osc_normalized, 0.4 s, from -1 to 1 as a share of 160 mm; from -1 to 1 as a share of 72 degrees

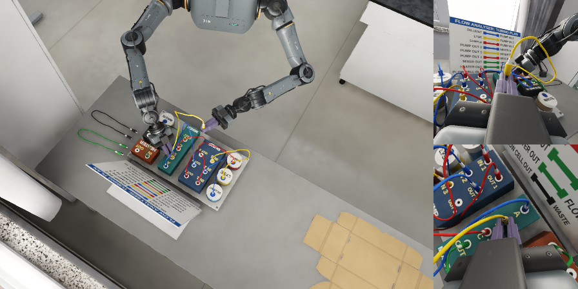R 755 -142 831, 43 42 -80, 70 -72 0, 12. L 655 -3 924, 69 -72 0, -72 -69 0, 4. Base. Camera 1344 83 2249, -42 -2 -91, -13 99 4

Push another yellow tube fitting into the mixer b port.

[0.000, 0.003, 0.003, 0.000, 0.000, 0.000, 0.43, 0.000, 0.000, 0.000, 0.000, 0.000, 0.000, 1.00, 0.000, 0.000, 0.000]
